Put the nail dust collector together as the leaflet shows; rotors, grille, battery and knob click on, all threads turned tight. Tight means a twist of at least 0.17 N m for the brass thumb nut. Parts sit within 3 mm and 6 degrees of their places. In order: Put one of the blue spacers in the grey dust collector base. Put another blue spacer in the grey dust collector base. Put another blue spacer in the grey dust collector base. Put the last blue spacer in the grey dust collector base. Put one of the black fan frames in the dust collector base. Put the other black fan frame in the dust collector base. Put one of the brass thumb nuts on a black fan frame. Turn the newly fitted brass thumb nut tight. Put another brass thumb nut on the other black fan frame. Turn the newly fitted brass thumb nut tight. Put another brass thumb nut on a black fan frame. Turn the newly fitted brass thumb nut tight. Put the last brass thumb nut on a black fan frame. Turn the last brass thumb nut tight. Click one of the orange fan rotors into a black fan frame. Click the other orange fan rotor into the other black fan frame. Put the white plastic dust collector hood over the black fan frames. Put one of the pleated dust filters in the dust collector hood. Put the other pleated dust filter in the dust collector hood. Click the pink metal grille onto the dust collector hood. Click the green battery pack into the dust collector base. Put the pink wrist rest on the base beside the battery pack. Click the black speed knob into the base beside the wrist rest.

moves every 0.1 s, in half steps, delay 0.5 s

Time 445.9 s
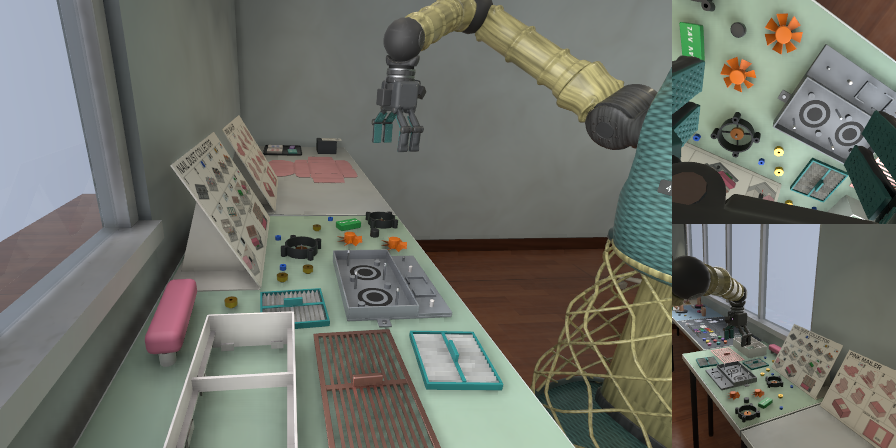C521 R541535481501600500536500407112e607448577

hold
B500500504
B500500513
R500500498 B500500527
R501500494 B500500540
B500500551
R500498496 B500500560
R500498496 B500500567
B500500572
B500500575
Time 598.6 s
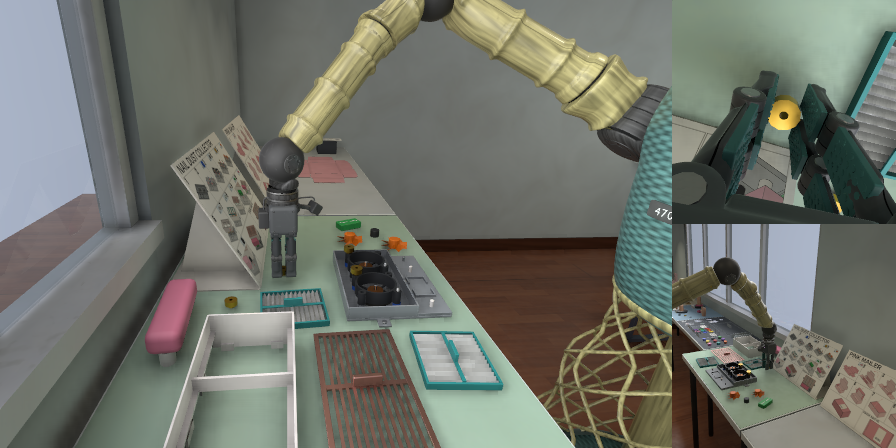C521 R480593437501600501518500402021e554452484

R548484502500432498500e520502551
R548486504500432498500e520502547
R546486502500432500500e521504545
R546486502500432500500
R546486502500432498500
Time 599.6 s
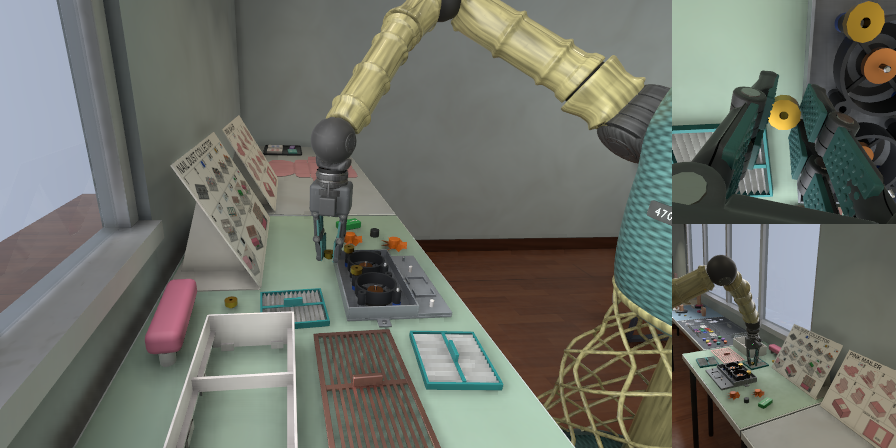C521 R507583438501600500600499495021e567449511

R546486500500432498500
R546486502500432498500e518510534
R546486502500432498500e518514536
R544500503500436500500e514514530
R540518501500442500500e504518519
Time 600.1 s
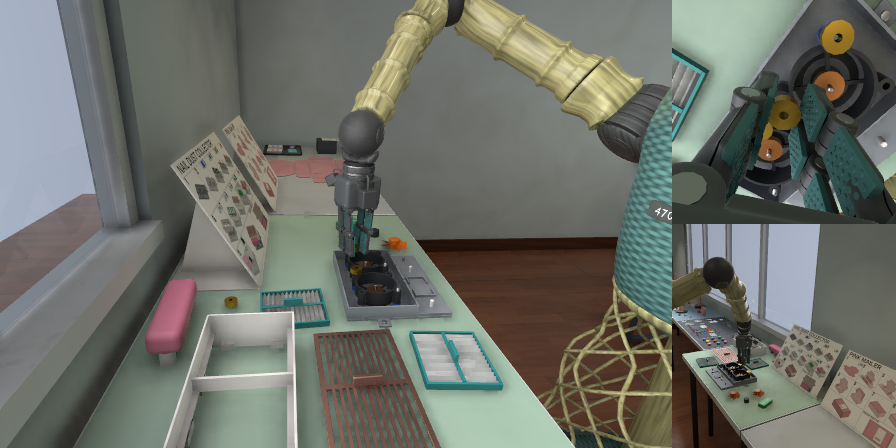C521 R519579438501600500582499557021e573451521

R531532498500456498500
R516540498500476498500
R506532501500490500500
R504514502
hold
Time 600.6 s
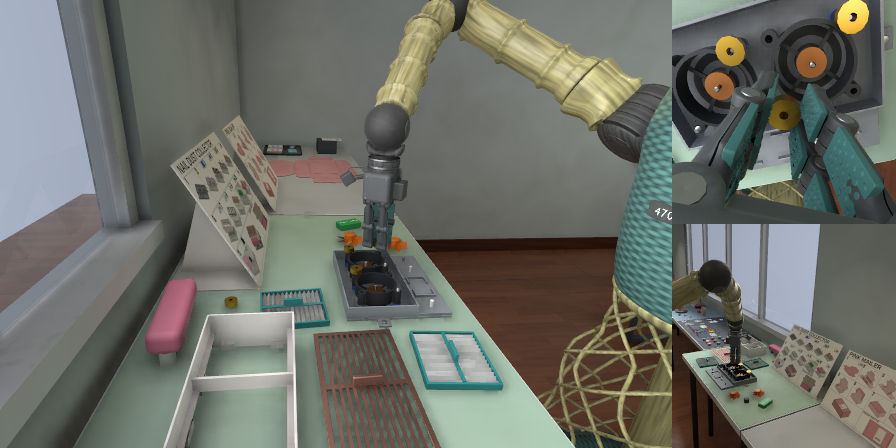C521 R532577438501600500532499595021e576454529

hold
R498500498
hold
hold
R500500498
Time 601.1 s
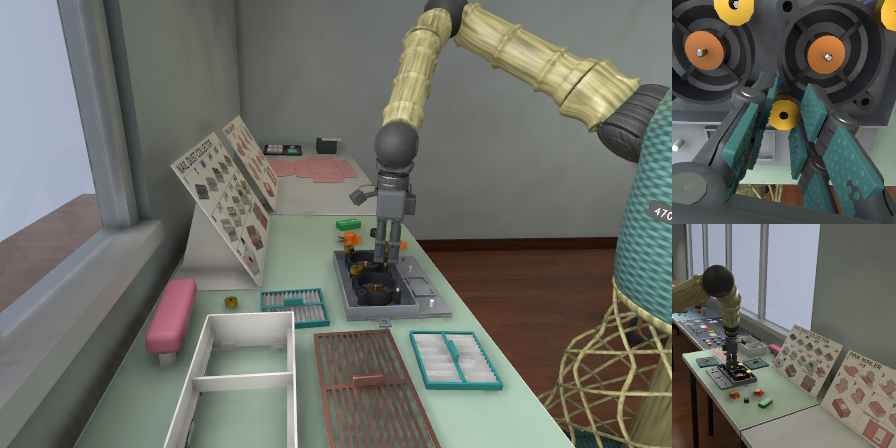C521 R535584439501600501516499599021e574457528

R498500498
hold
hold
hold
R502504500
R504510502
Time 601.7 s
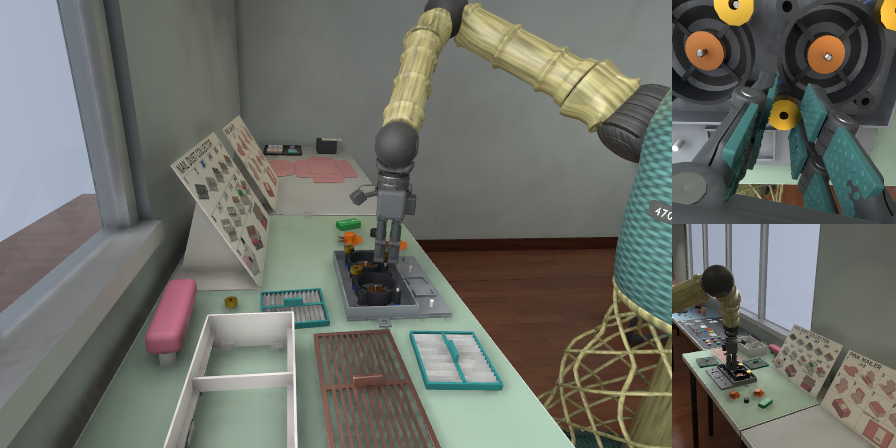C521 R535584438501600501516499599021e574457528

R502514502
R500514500
hold
hold
R502506498500542500500e497502496
R502506498500584500500
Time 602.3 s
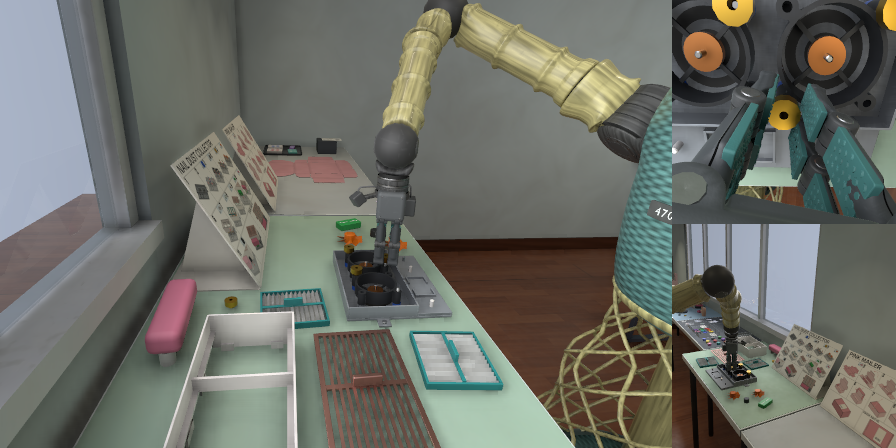C521 R535586439501600501516499599021e573458528

R502506498500600500500e498482482
R500506498500602500500
R500506498500604500500e496480479
R500504498500606500500
R500504498500608500500e497476473
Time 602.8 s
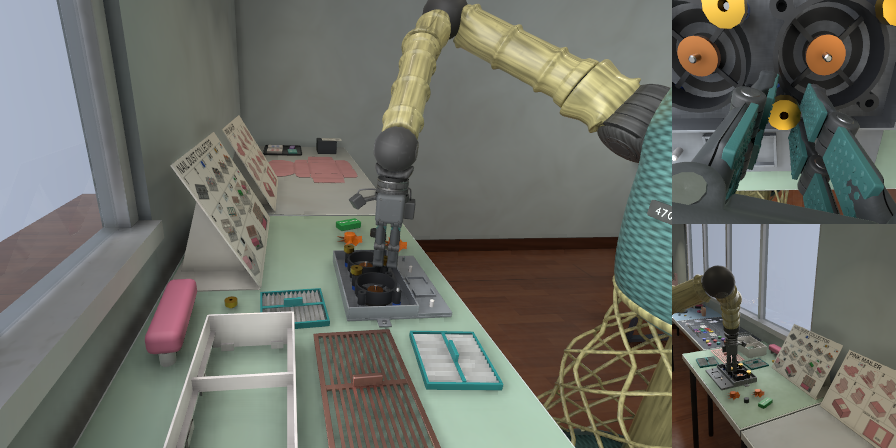C521 R535587439501600500537499593021e573456527

R500504498500608500500
R500504498500606500500e498472468
R500504498502608500500e498472466
R500504498502608500500
R500504498500608500500e498466453
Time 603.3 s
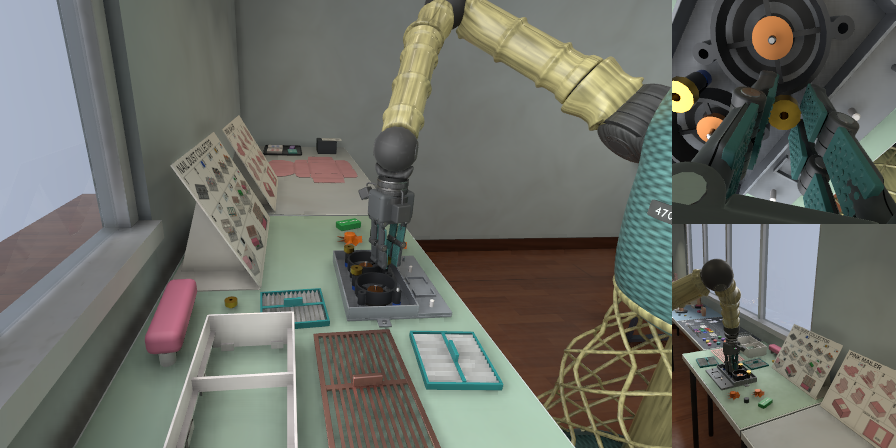C521 R535587439501600500597499523021e573450521

R500504498500606502500e498464451
R500504498500610500500
R500504498500612500500e500460436
R500504496502612500500e501458430
R502504496502612500500
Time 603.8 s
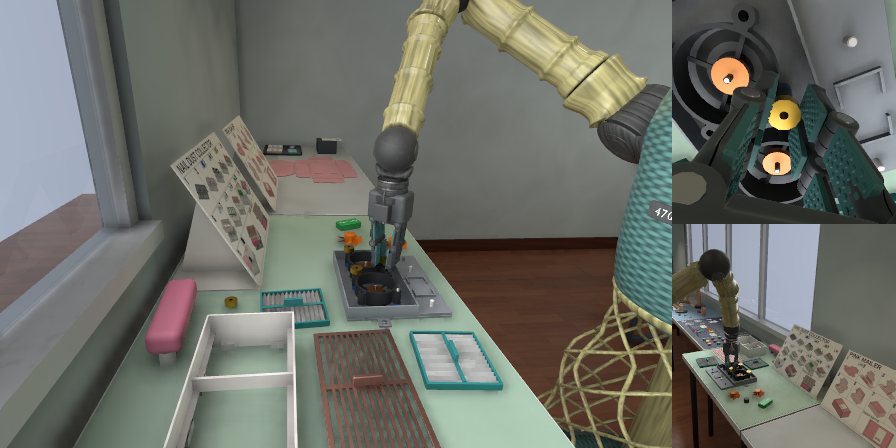C521 R535587439501600500571499430021e573441511

R502504496500612500500e502458416
R502504496500612500500
R502504496500612500500e505466410
R502504496500612500500
R502504496500614500500e505474410
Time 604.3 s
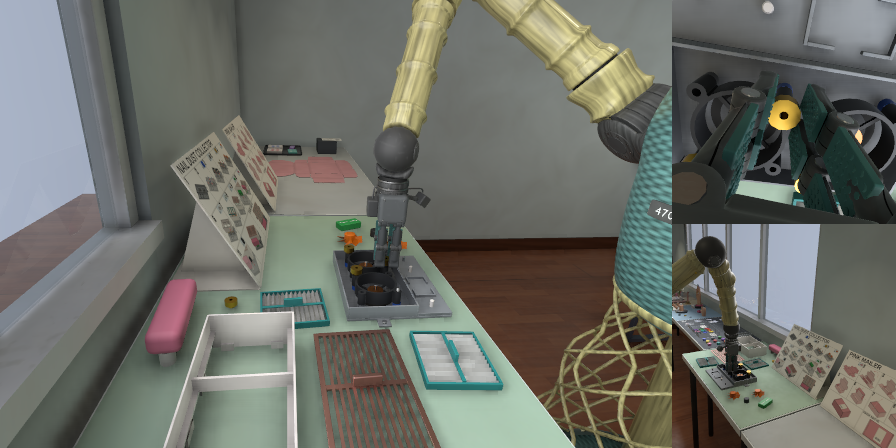C521 R535587439501600500476500403021e574430495

R502504496502600500500
R502504496500556500500
R502504496500518500500
hold
hold
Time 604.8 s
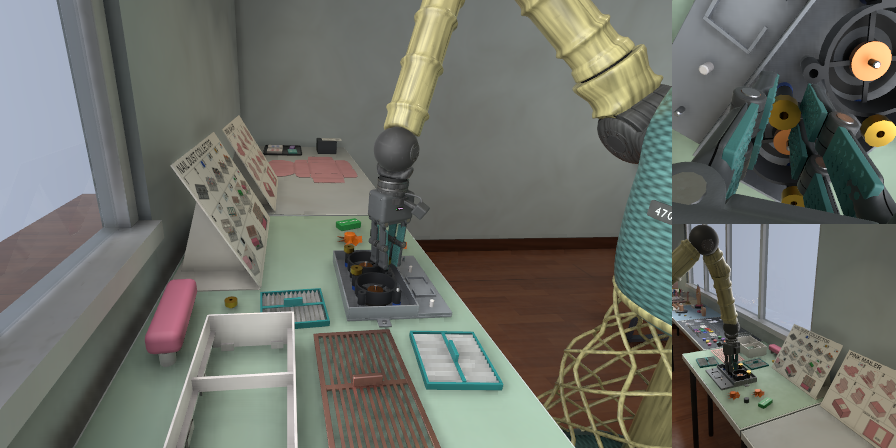C521 R535587439501600500407501462021e575422477

R502504496500498500510
R502504496500488500507
R502502498500450498500e493514543
R500498502500412498500
R500500504498394500500e493526588
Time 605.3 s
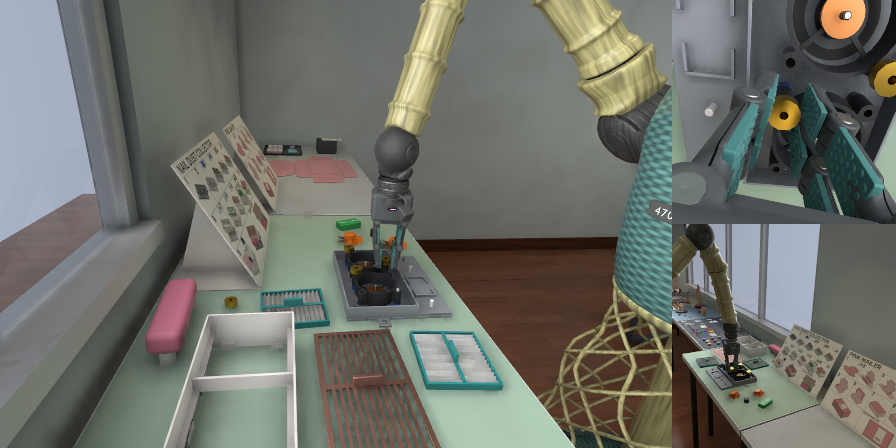C521 R535587439501600501400501508021e575419466

R500502500498390500500e493534592
R500500498500392500500e491538590
R500500500500392500500
R500500500500392500500e494542580
R500500500500392500500
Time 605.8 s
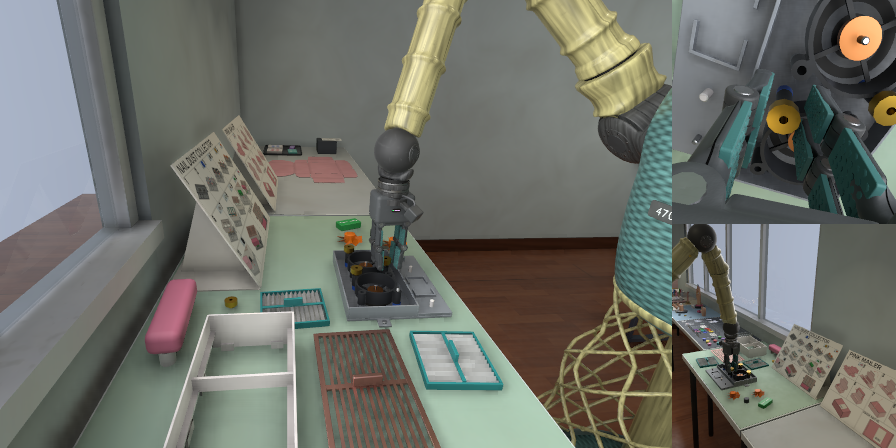C521 R535587439501600501407501462028e574423478

R500500500500392500500e498544568
R500500498500392500500
R500500500500392500500e497542556
R500500500500392500500
R502502500500392498500e497540544
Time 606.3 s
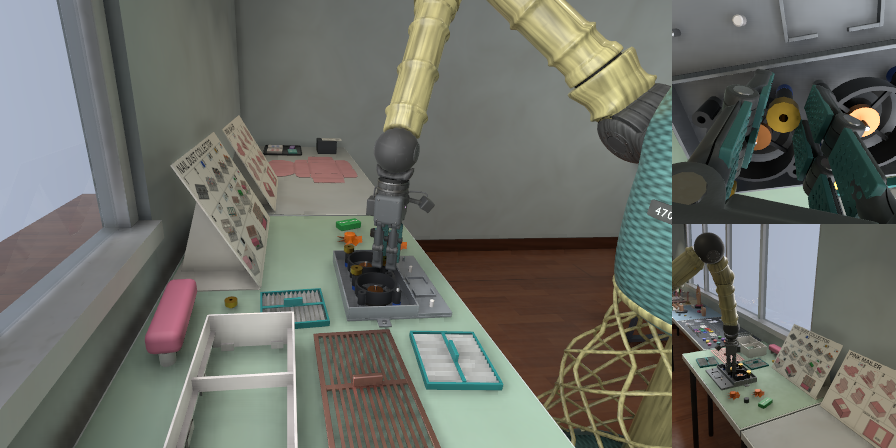C521 R535587439501600500485501401028e573434501

R500500498500396498500
R498500498500396500500e498534534
R500500498500396500500
R502500498500398500500e501528528
R500500498500396500500
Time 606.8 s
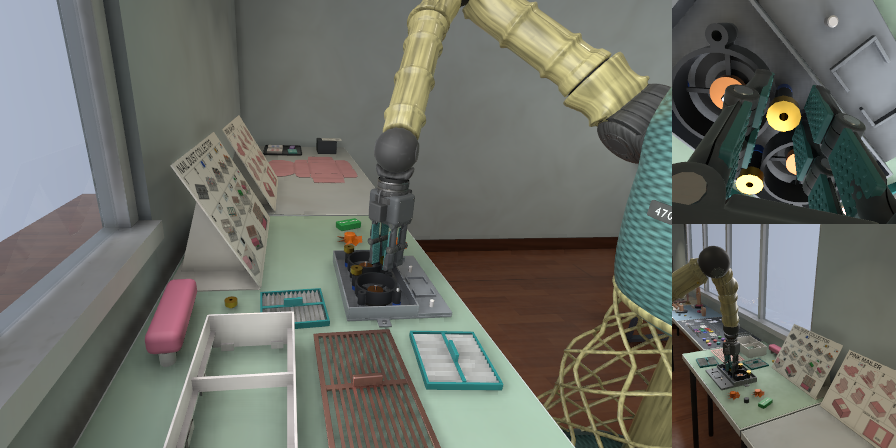C521 R535587439501600500577500436028e573445515

R500500500500396500500e501526526
R500498500500396500500
R502500500500396500500e501524522
R500500498500396500500
R500500500500396498500e500524518
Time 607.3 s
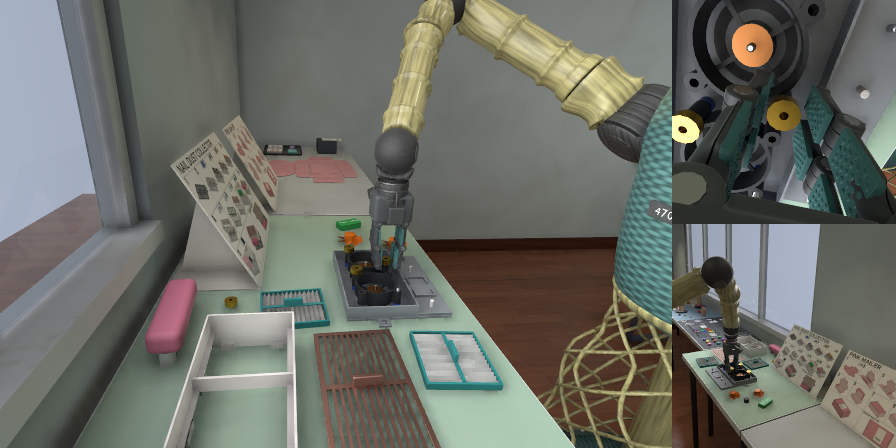C521 R535587438501600501596499528028e573452523

R500500500500396498500
R500500500500396500500e500520514
R500500498500398500500
R500500498500414500500e501516512
R500500500500452500500
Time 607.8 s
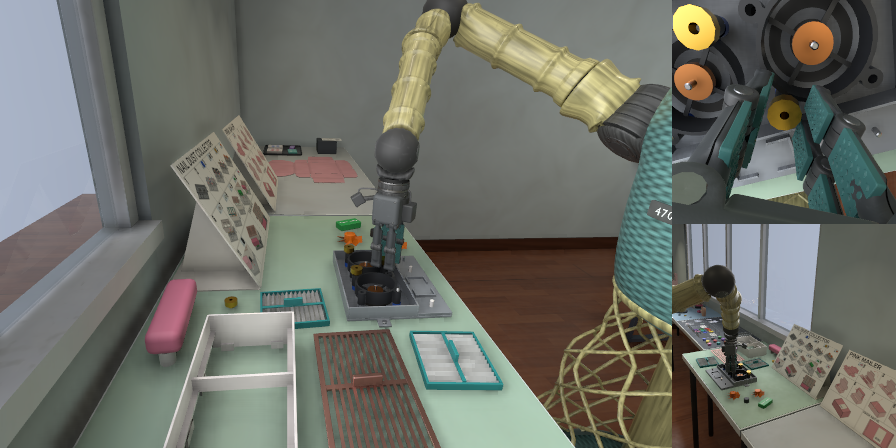C521 R535587438501600500529499596028e573459528

hold
hold
R500498498500500500500
hold
hold
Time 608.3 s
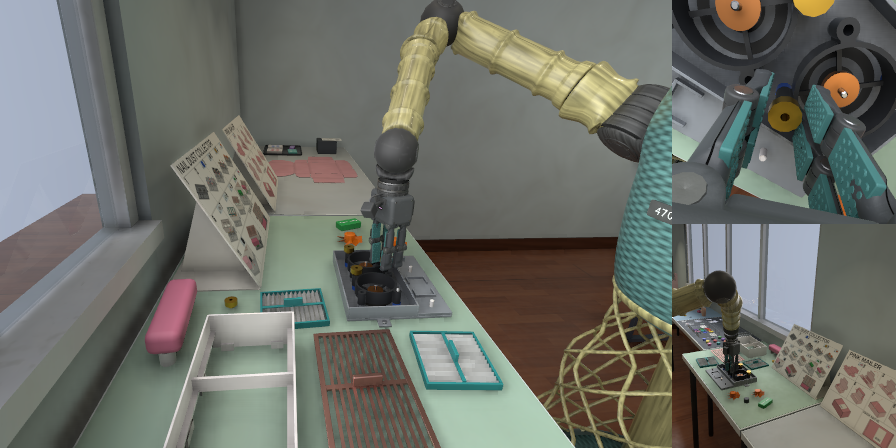C521 R535587438501600501446500584028e573463531

hold
hold
hold
R502500500
hold
hold
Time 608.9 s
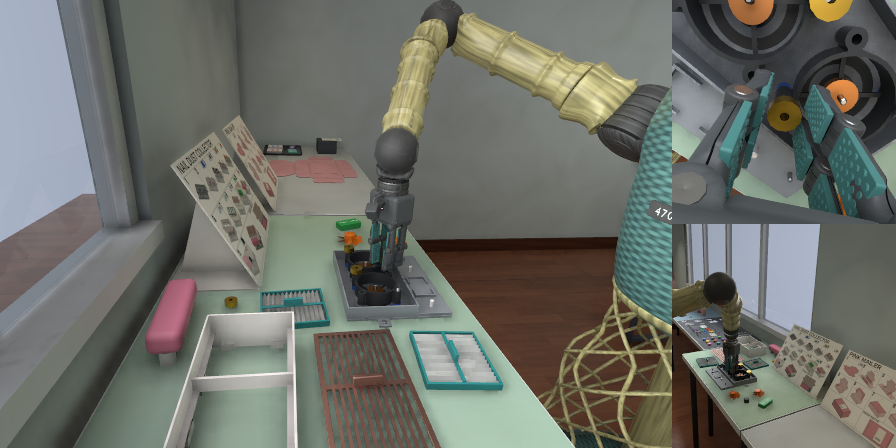C521 R535587439501600501444500583028e573463531

R500498498500504500489
R500500498500512500500e500490496
R500500500500546500500e500458470
R502500498500584500500
R502500498500602500500
R502500500500604500500e501474478
R502500498500604500500
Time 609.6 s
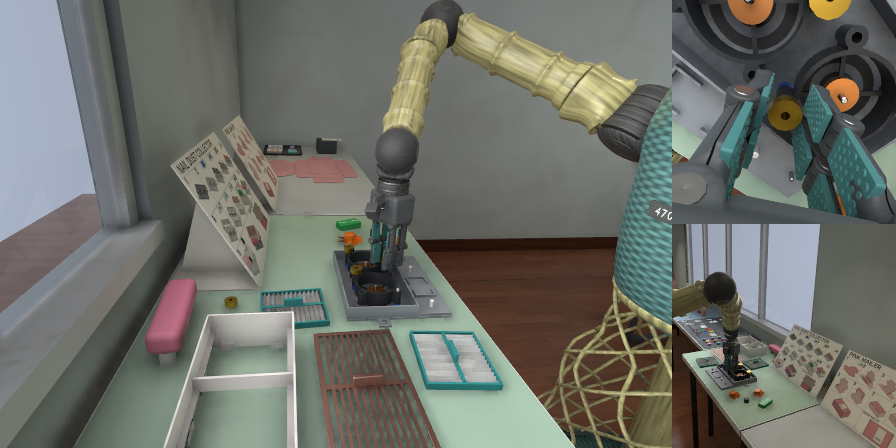C521 R535587439501600500447500585021e573462531

R502500498500604500500e499474476
R502500498500606500500
R502500498500606500500e499472472
R502500498500604500500
R502500498500604500500e502470468
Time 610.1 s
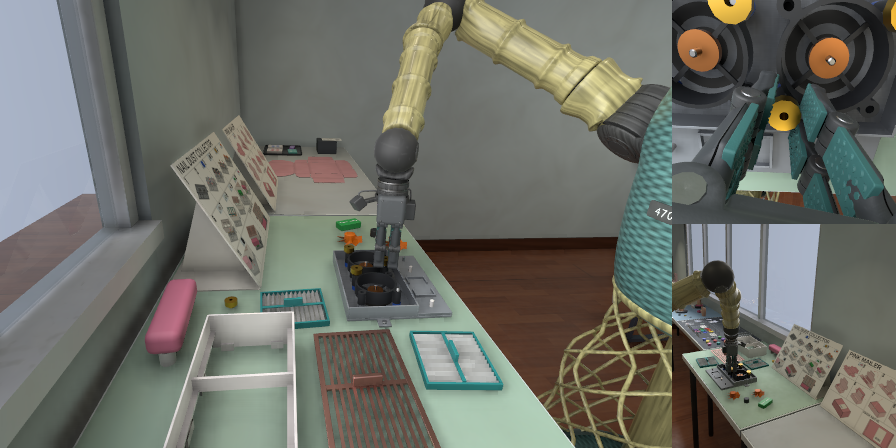C521 R535587439501600500532500595021e573452522

R502500498500606500500
R502500498500606500500e501464458
R502498498500608500500
R502498498500610500500e503458444
R502498498502610500500e504458438
